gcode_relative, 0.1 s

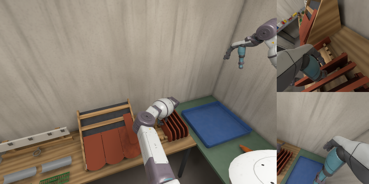R 721 -381 764, 0 0 -100, 100 0 0, 119, tips 21 -14 152, 30 130 154, 6 130 155. L 799 29 150, 4 -23 -97, 17 -96 23, 18, tips 22 -39 153, 30 -77 154, 6 -77 154. Base. Camera -30 324 1182, 79 -7 -61, -13 -99 -5

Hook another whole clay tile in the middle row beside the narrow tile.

T2 G91 G1 X0.0 Y0.0 Z0.0 A0.0 B0.0 C0.0 S12.0
T2 M100 (thumb) 0.1 -1.4 0.0
T2 M100 (index) 0.0 1.1 0.0
T2 M100 (middle) 0.0 1.2 0.0
